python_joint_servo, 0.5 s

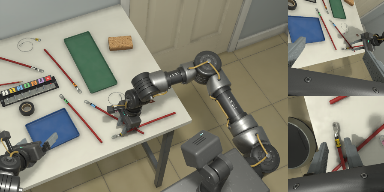R joints 102 9 -96 96 -70 7 -86, 523 7 872, 7 25 -97, 99 -10 5, 31. L joints 92 74 -54 114 -66 22 -55, 515 340 1101, 52 -66 -54, -50 -75 43, 110. Torso joints 605. Base. Camera -233 498 2458, 44 -34 -83, -54 -84 6
right.servo_j([1.774, 0.166, -1.682, 1.672, -1.217, 0.127, -1.500])
right.gripper.move(0.031)
left.servo_j([1.607, 1.300, -0.934, 1.988, -1.147, 0.392, -0.963])
left.gripper.move(0.110)
torso.move(0.605)
base.move(0.000, 0.000, 0.000)

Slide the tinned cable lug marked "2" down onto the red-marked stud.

right.servo_j([1.751, 0.144, -1.758, 1.928, -1.212, -0.298, -1.341])
right.gripper.move(0.019)
